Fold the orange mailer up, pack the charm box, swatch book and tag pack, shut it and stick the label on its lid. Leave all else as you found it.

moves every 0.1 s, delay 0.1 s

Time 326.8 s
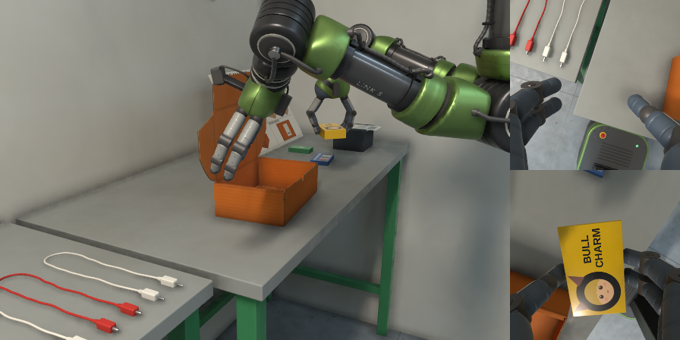C516 R549562561502599516599496514052t500465645i512534647m488535647e637529511 L490549433459590514527497596070t500544645i512457647m488457647e589529417

R452501438499468501500
R452501438498469501500
R451500438498469501500
R451500438498468502500
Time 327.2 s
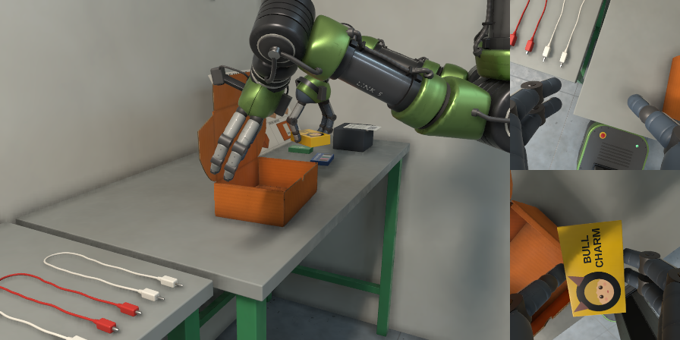C516 R532562540497599515588496548052t500465645i512534647m488535647e630529514 L490549433459590514527497596070t500544645i512457647m488457647e589529417

R452500438498468502500
R452500438498468502500
R452500439498468502500
R457507445498471502500
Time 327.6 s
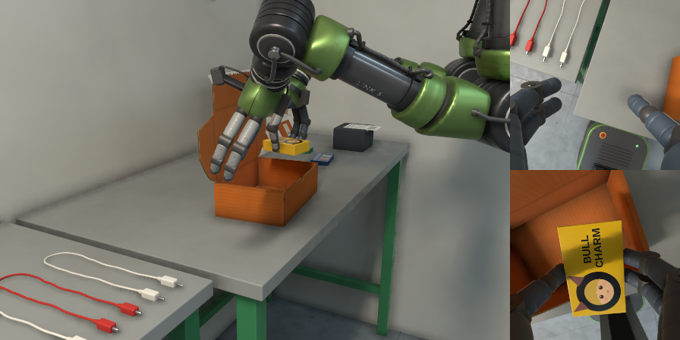C516 R516562520490599511564497576052t500465645i512534647m488535647e617528515 L490549433459590514527497596070t500544645i512457647m488457647e589529417

R466520457498478502500
R478525472498486502500
R490519486 L502499500
R497508495499497501500
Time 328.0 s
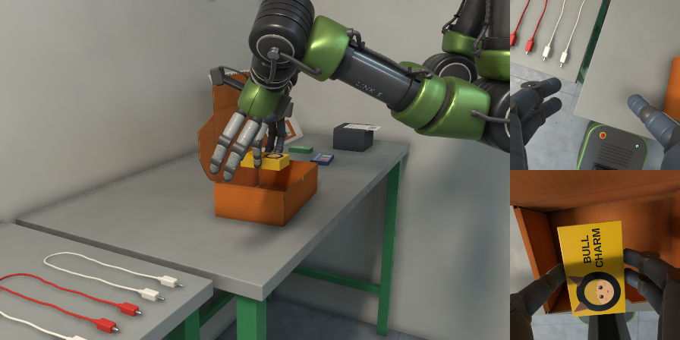C516 R504568506487599507544499590052t500465645i512534647m488535647e606525513 L490549432459590514527497596070t500544645i512457647m488457647e589529417

hold
hold
R501500500
R501503500
R502517500500498501500
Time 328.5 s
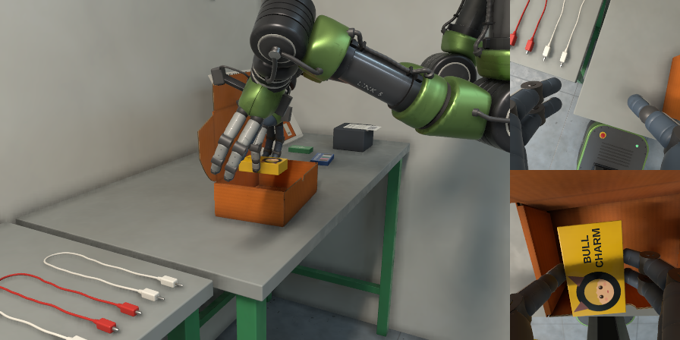C516 R504569505486599506543500590052t500465645i512534647m488535647e605524513 L491549433459590514527497596070t500544645i512457647m488457647e589529417

R504534499500497501500
R505548499
R504552500500499500500
R502544500
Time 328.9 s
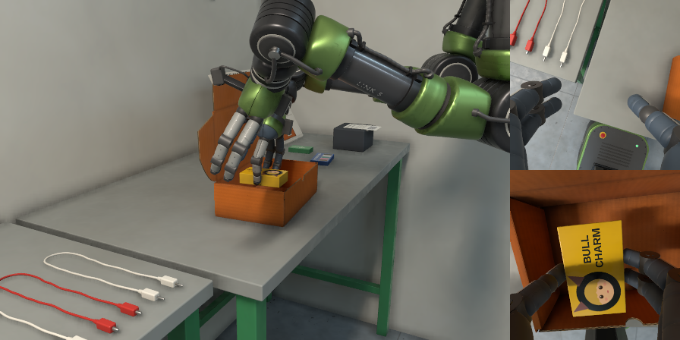C516 R504579505485599506540500591052t500465645i512534647m488535647e606525513 L491549432459590514527497596070t500544645i512457647m488457647e589529417

R501532500
R501517500
hold
hold
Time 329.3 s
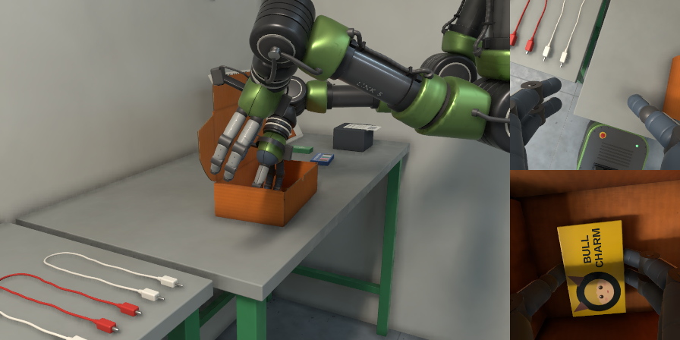C516 R505591505486599506540500592052t500465645i512534647m488535647e605525513 L490549433459590514527497596070t500544645i512457647m488457647e589529417

hold
R501500500
hold
hold
Rt500505499i500496499m500497499
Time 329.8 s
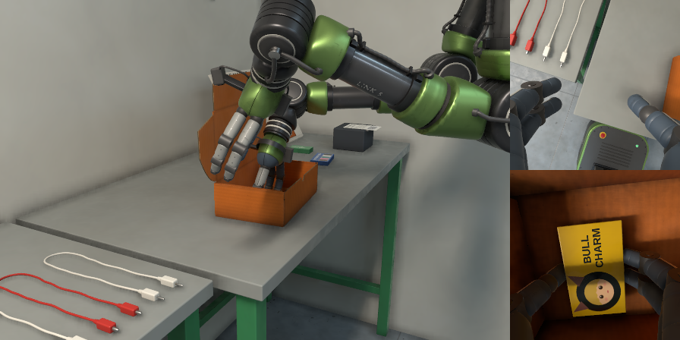C516 R505592505486599506540500592052t500465645i512534647m488535647e605525513 L491549433459590514527497596070t500544645i512457647m488457647e589529417

Rt500501500i500499500m500499500
Rt500498500i500502500m500502500
Rt500497500i500503500m500503500
Rt500497500i500503500m500503500
hold
Ri500502500
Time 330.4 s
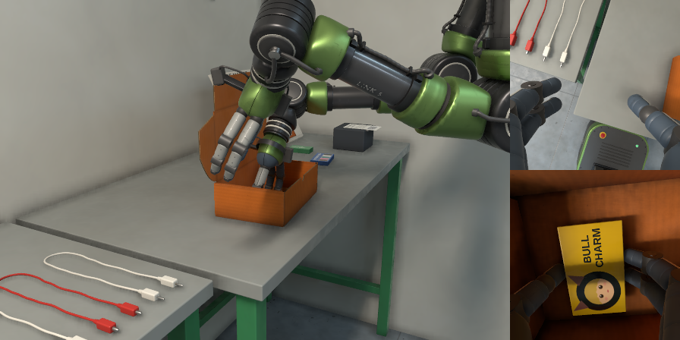C516 R505592505486599506540500592060t500461645i512538647m488538647e605525513 L491549433459590514527497596070t500544645i512457647m488457647e589529417

hold
R501486500
R501462500
R501440501
R502428502
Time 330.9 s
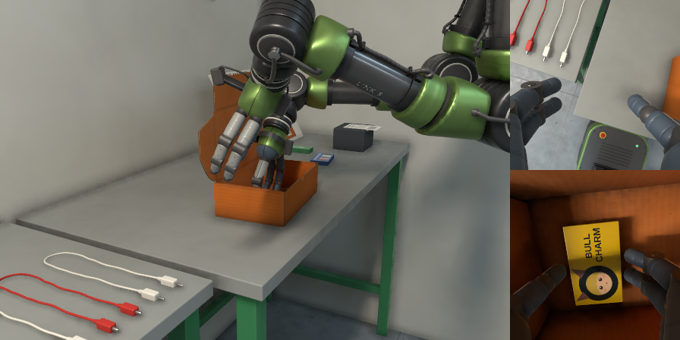C516 R505585505485599506540500592061t500460646i512539647m488538647e606525513 L490549433459590514527497596070t500544645i512457647m488457647e589529417

R509434514500505499500
R520451534501514499500
R530470553501523498500
R537484564501528498500
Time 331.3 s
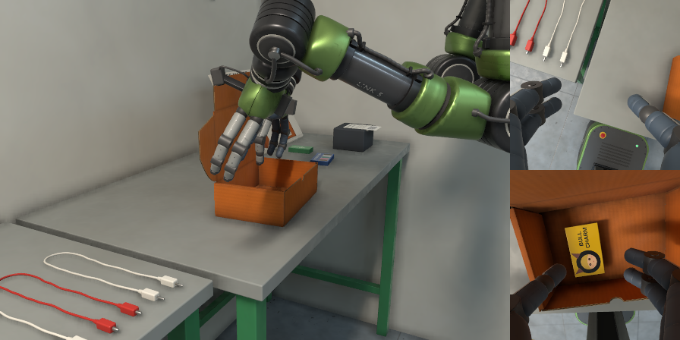C516 R508565511486599508548500588061t500460646i512539647m488538647e608525514 L490549432459590514527497596070t500544645i512457647m488457647e589529417

R540491569501530498500
R541494571501531498500
R541495571501531499500
R541495571501531499500
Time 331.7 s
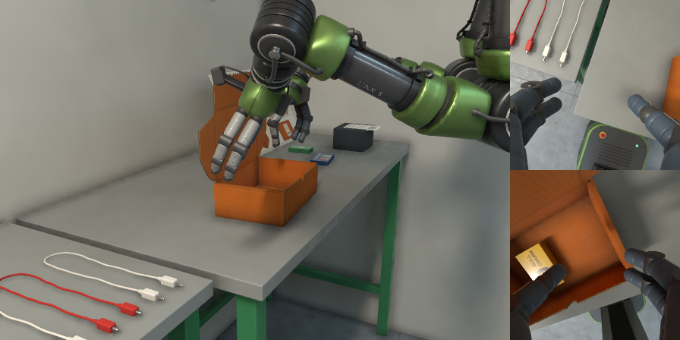C516 R521562534492599512575498566061t500460646i512539647m488538647e618528516 L491549433459590514527497596070t500544645i512457647m488457647e589529417

R540495572501530499500
R540495572501530499500
R539496573501531499500
R538497573501531500500
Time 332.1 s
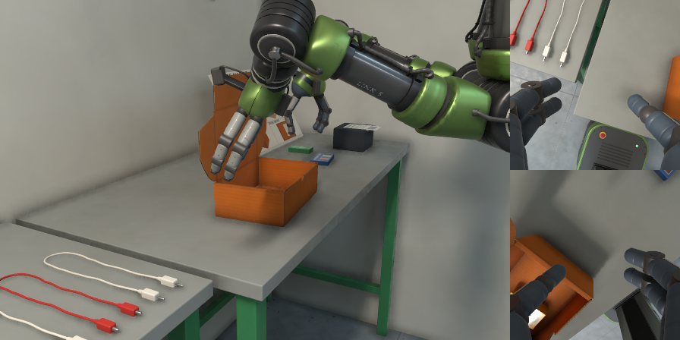C516 R534560558497599514593498536061t500460646i512539647m488538647e625528517 L491549433459590514527497596070t500544645i512457647m488457647e589529417

R535499575502531500500
R531501577502530501500
R527504579502530501500
R523508580502530501500
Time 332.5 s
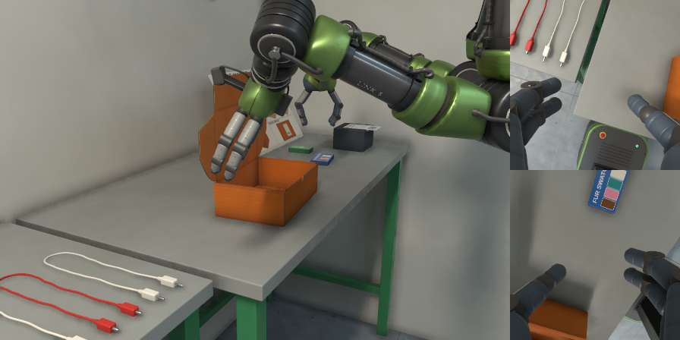C516 R546560583502599514600498502061t500460646i512539647m488538647e625528520 L491549433459590514527497596070t500544645i512457647m488457647e589529417

R519516573502528501500
R515528561502523501500
R510541542502516501500
R506550524
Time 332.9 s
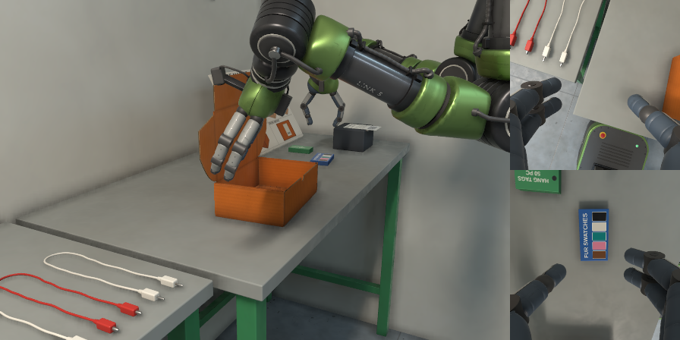C516 R552566607505599514596499471061t500460646i512539647m488538647e621527528 L491549433459590514527497596070t500544645i512457647m488457647e589529417

R503546510
R501530502
hold
hold
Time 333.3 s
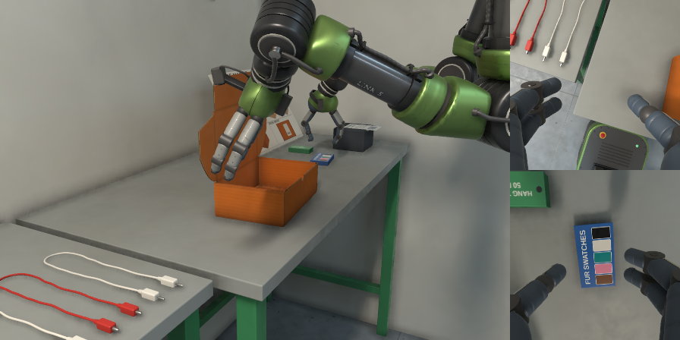C516 R553579611505599515594500467061t500460646i512539647m488538647e621527529 L491549433459590514527497596070t500544645i512457647m488457647e589529417

hold
hold
R500510499500501500500t500496500i500504500m500504500
R500521498t500490500i500510500m500510500
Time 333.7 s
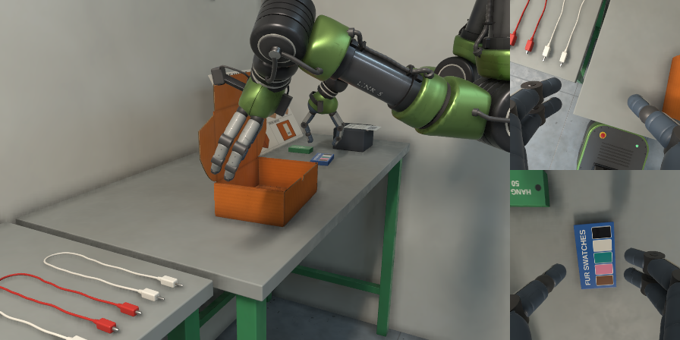C516 R553580611505599515594500467061t500460646i512539647m488538647e621527529 L491549433459590514527497596070t500544645i512457647m488457647e589529417

R500527497m500510500
R500527498
R501524499
R501521499
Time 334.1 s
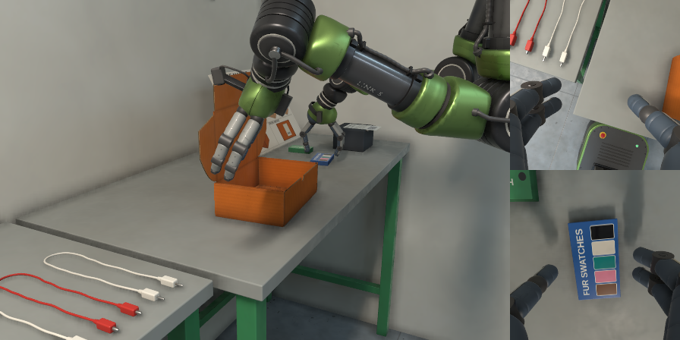C516 R552589610506599515594500466080t500451646i512548647m488548647e621527529 L491549433459590514527497596070t500544645i512457647m488457647e589529417

R501513499
hold
hold
hold
